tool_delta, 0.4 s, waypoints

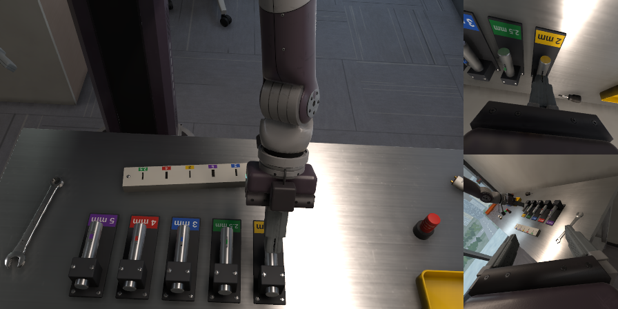R -357 459 454, 74 39 -55, -67 38 -64, 94. L 92 579 268, -1 86 -52, 100 0 -2, 1. Camera 1443, 4 80 60, 100 -5 0

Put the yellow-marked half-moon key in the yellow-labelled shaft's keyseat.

R500500500 L503500505500500500499
